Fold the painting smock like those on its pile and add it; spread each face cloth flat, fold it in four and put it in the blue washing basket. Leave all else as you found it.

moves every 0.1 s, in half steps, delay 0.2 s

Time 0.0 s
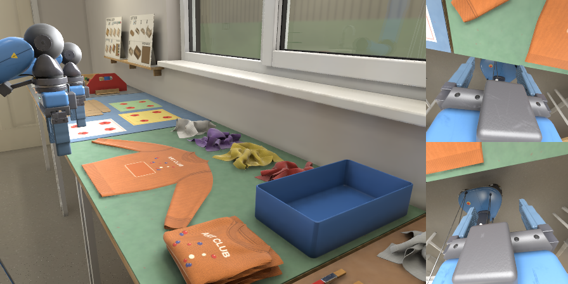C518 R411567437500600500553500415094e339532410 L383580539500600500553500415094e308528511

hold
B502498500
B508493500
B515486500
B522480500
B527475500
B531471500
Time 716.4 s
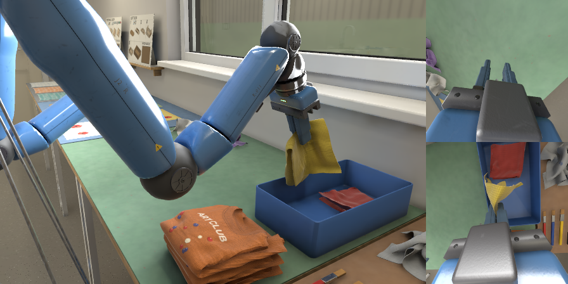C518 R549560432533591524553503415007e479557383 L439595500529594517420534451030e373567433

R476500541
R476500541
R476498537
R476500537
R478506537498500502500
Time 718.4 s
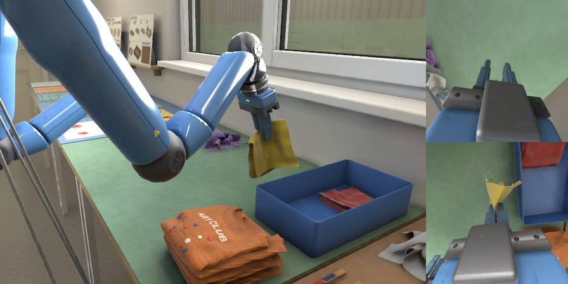C518 R534567458528594519553501415007e474555394 L439595501529594517420534451030e373567433

hold
hold
hold
hold
hold
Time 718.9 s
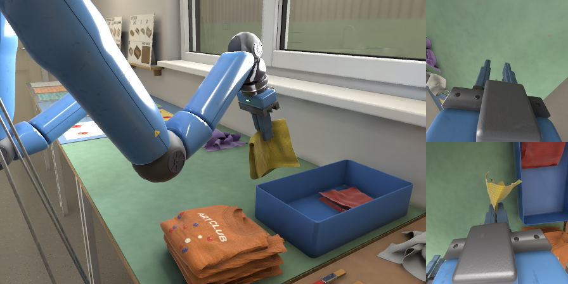C518 R534567458528594519553501415007e474555394 L439595500529594517420534451030e373567433

hold
hold
hold
hold
hold
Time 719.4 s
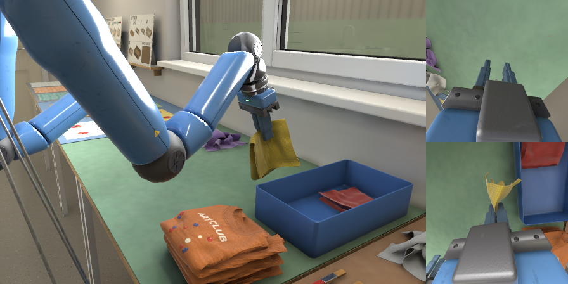C518 R534567458528594519553501415007e474555394 L439595500529594517420534451030e373567433

hold
R500506498500500502500
R501516496499500506500
R503526494499500508500
R505532493500500510500
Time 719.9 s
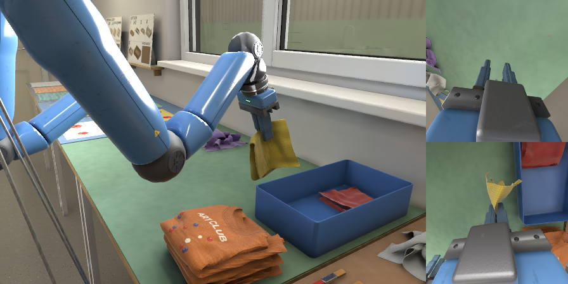C518 R534568457528594519553502415007e474555394 L439595500529594517420534451030e373567433

R505532491500498510500
R506528489500498510500
R508524487503498509500
R509520483503500509500
R511516479503500507500
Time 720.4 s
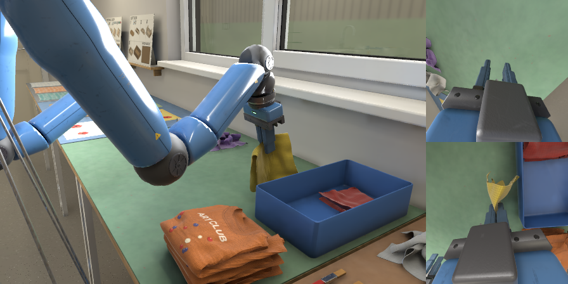C518 R535576455519596519553507416007e475556392 L439595500529594517420534451030e373567433

R514514478503498507500
R514512476503498507500
R514508476503500507500
R514506476501500506500
R516504474501500506500
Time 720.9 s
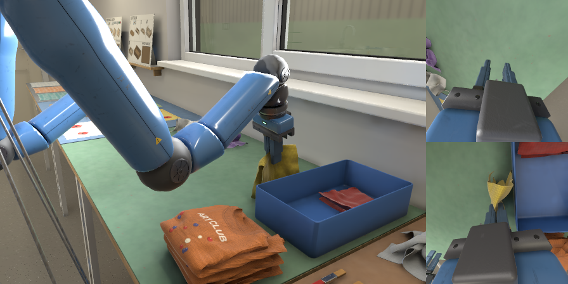C518 R538580450512597522554513417007e477557388 L439595500529594517420534451030e373567433

R516502474503498505500
R516502472503498505500
R516502472501500504500
R516502474501500504500
R516504476501500504500
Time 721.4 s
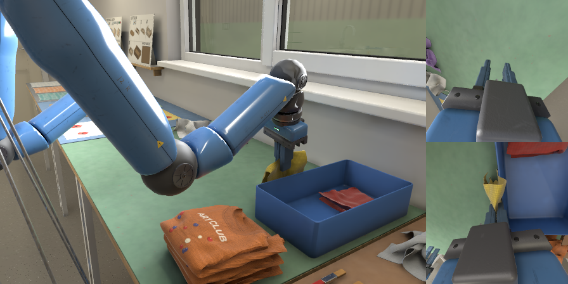C518 R543582442506597525553518417007e480557384 L439595501529594517420534451030e373567433

R514506478499500504500
R514508478499500504500
R511510479499500506500
R511512479
R511514481497498504500
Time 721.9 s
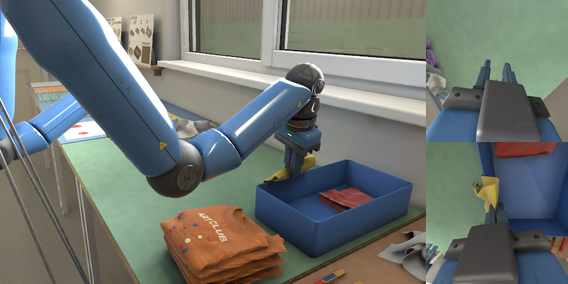C518 R547583436502597525553520417007e482556382 L439595501529594517420534451030e373567433

R508516485497498504500
R508518487497500504500
R508520487497500504500
R506522489497500504500
R506522489497500504500
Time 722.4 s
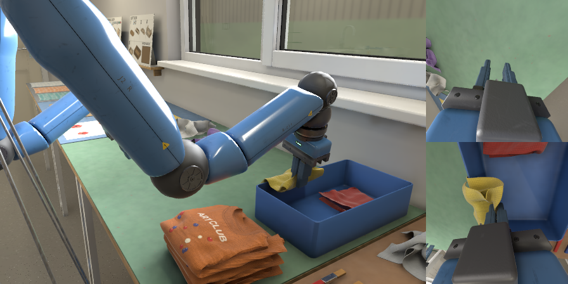C518 R550588431498597523552521417007e484556380 L439595500529594517420534451030e373567433

R508522489497500504500
R508520489497500504500
R508520487497500504500
R508522485497498506500
R508520487
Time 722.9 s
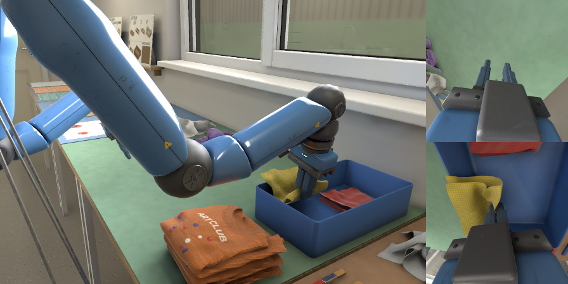C518 R552594428494598521552521417007e486555380 L439595500529594517420534451030e373567433

R506516489499500504500
R503510492
R503504496
R500500500498500500500
hold
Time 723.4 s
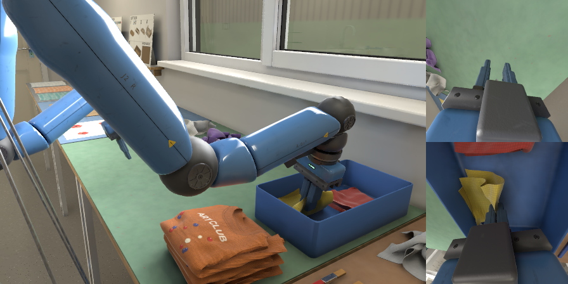C518 R554599425490598519552521417007e488554379 L439595500529594517420534451030e373567433

hold
R503502494
R508506489
R511508483498500500500
R513510480496500499500
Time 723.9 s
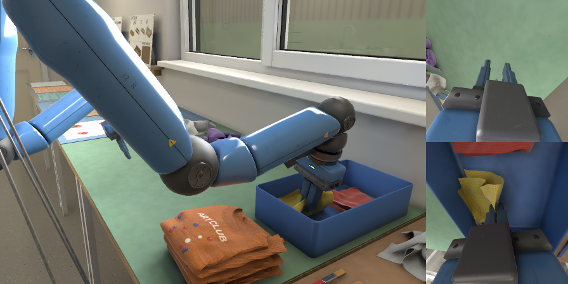C518 R554599424490598518552521417007e488554379 L439595501529594517420534451030e373567433

R515510478496500499500
R515508478496500499500
R513506480496500499500
R511504479496500497500
R511504479496500497500
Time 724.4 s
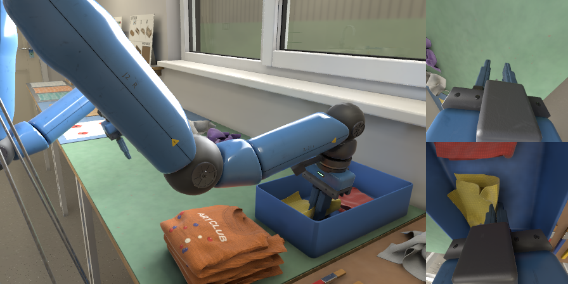C518 R558602419491598515552518416007e490553378 L439595500529594517420534451030e373567433

R511504481496500497500
R510502487
R505500491
R503500496498500500500
hold
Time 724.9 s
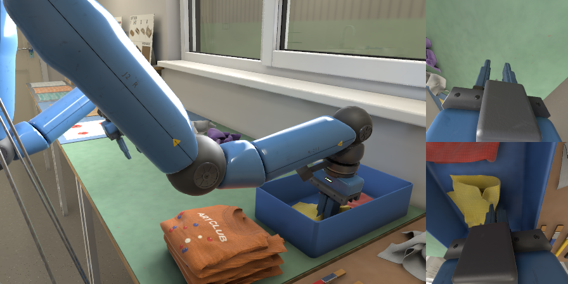C518 R561603414492599513552515416007e491553377 L439595500529594517420534451030e373567433

hold
hold
R498490502502500498500
R497480504503500496500
R495470507503502492500
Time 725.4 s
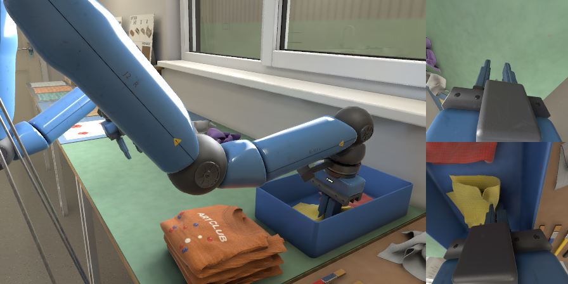C518 R561603414493599512552514416007e492552377 L439595500529594517420534451030e373567433

R492462513503502490500
R490458515503500490500
R492456513504500488500
R492456513506502489500
R492454515506502489500
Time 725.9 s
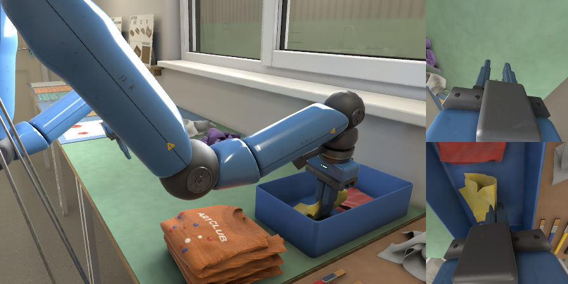C518 R560596416499599514552513416007e488555377 L439595500529594517420534451030e373567433

R492452515504500486500
R491452517504500484500
R491452517506502485500
R491452519506502485500
R491454521504500486500
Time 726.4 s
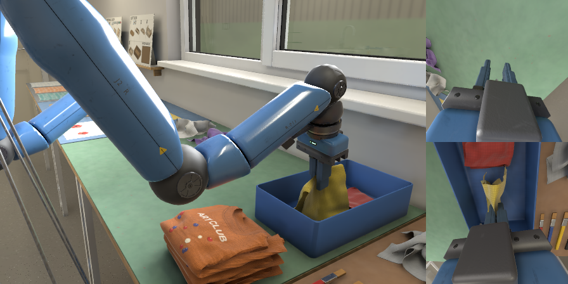C518 R557582420513597519553510416007e484557377 L439595500529594517420534451030e373567433

R491458521504500488500
R490458523504500488500
R488460524504502488500
R486460528502502490500
R485464530501500492500
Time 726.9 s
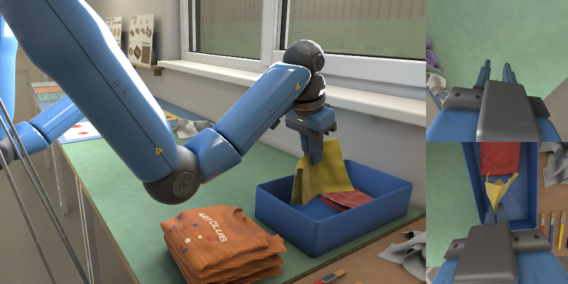C518 R555569426525594524553507416007e481558379 L439595500529594517420534451030e373567433

R485472534501500494500
R482482536501500496500
R480490539501500496500
R479496543498500498500
R477500547
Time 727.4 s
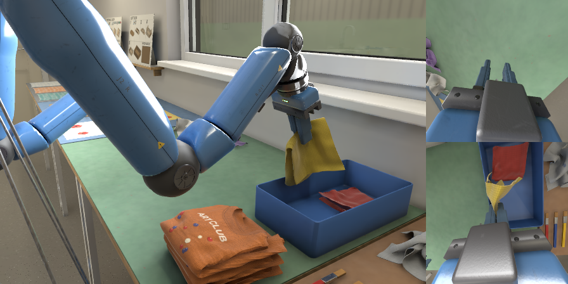C518 R550561435532591524553504415007e480557384 L439595500529594517420534451030e373567433

R474504549
R474504549
R477504545
R478508539498500500500
R478514535498500502500
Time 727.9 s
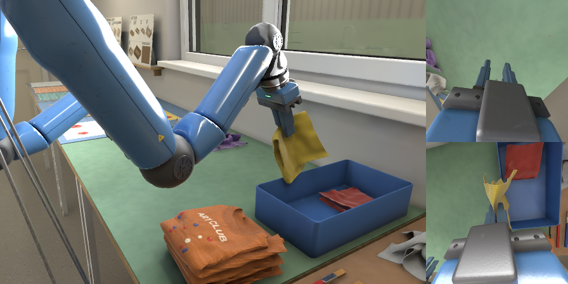C518 R544561448533591524553503415007e478555390 L439595501529594517420534451030e373567433

R479522533497500504500
R481528530497500506500
R484528524497500506500
R490526515497500506500
R495526507497500508500
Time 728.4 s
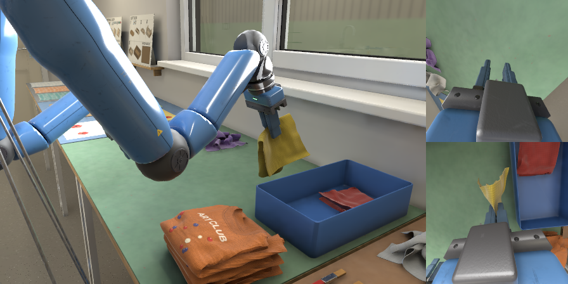C518 R538565457532592521553502415007e475554395 L439595500529594517420534451030e373567433

R498526502499500506500
R500522500501500504500
R500518498499500504500
R500510498
hold
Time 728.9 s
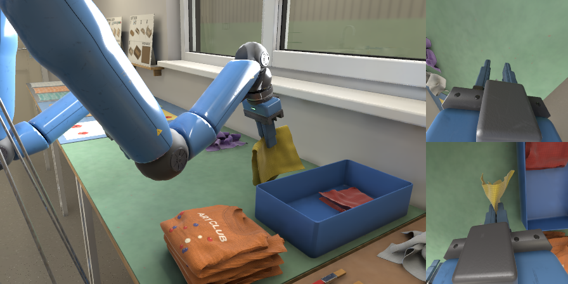C518 R537573460526595520553503415007e475555395 L439595500529594517420534451030e373567433

hold
hold
hold
hold
hold
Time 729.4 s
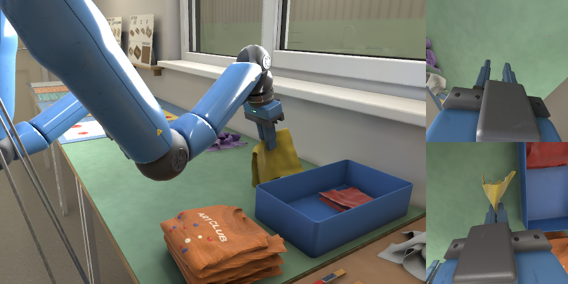C518 R537575460525595519553503415007e475555395 L439595501529594517420534451030e373567433

hold
hold
hold
hold
hold
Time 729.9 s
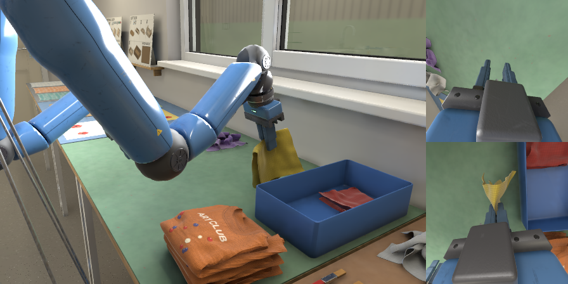C518 R537575460525595519553503415007e475555395 L439595500529594517420534451030e373567433

hold
hold
hold
hold
R503504496502498502500
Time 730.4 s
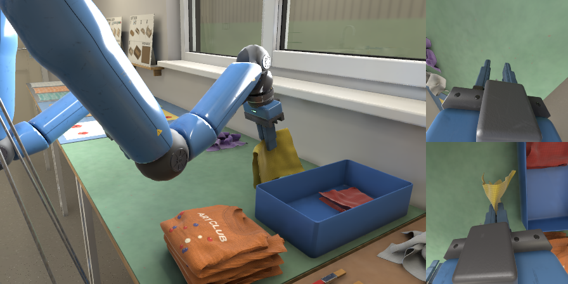C518 R537575460525595519553503415007e475555395 L439595500529594517420534451030e373567433

R505508491503498505500
R511514483505500507500
R514518478505498507500
R514518474505498507500
R516514474505498507500
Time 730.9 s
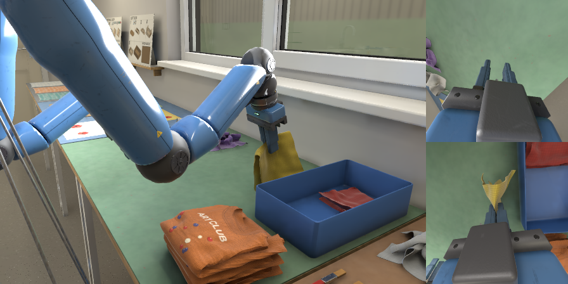C518 R538576458522595521553507416007e476555393 L439595501529594517420534451030e373567433

R516512474505498507500
R514510474505498505500
R515506470504500503500
R517504468502500502500
R517504470501500504500
